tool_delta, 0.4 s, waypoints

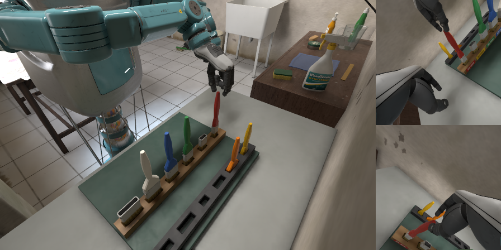R 88 322 518, 5 100 -4, 72 -6 -69, 12, tips 15 27 124, 15 66 126, 6 43 74. L 113 404 691, 0 100 0, -65 0 76, 14, tips 15 -26 124, 15 -68 125, 6 -43 74. Base. Camera 562, -2 67 75, 100 3 0

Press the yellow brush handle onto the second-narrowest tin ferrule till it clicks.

R499570514500500500502t500500499i500500500m500500500 L501499500500500500501t499501500i500500500m500500500 B500500500
